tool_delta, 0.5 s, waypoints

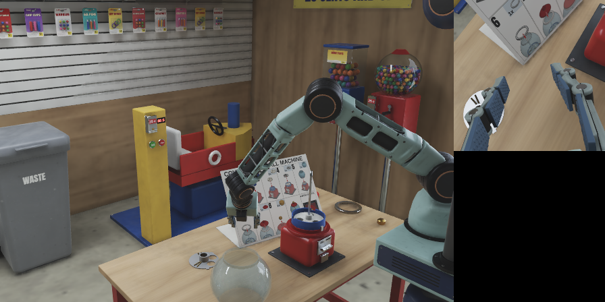R 58 702 1345, 8 77 64, 99 -1 -11, 64. Base. Camera 1604, 0 31 95, 100 0 0

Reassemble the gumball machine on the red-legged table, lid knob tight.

R462389537521502478503 B500500500
